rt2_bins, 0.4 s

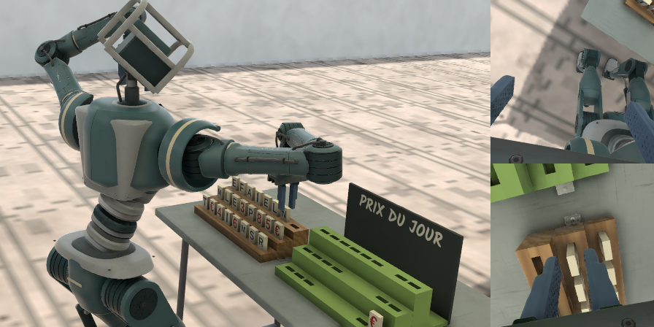R 352 -281 169, 0 0 -100, -95 31 0, 25. L 268 277 434, 1 0 -100, 0 -100 0, 110. Base. Camera -1053 -1325 846, 72 62 -31, 66 -75 4

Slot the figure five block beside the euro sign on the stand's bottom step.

0 151 183 101 128 128 128 198 128 128 128 128 128 128 0 128 128 128
